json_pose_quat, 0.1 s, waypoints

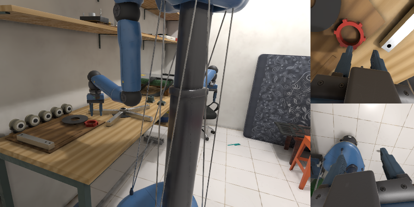R 199 -523 127, 0 0 -100, -57 -82 0, 76. L 351 290 88, 0 -1 -100, -34 -94 0, 42. Base. Camera -716 576 483, 80 -53 -29, -54 -84 5
{"right": {"position": [0.199, -0.523, 0.127], "rotation": [0.001, -0.955, 0.296, 0.001], "gripper": 0.076}, "left": {"position": [0.351, 0.290, 0.088], "rotation": [0.003, 0.985, -0.172, 0.002], "gripper": 0.042}, "base": [0.000, 0.000, 0.000]}

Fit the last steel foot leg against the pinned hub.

{"right": {"position": [0.200, -0.523, 0.128]}, "left": {"position": [0.322, 0.345, 0.087], "rotation": [-0.001, 0.997, -0.077, 0.000]}}
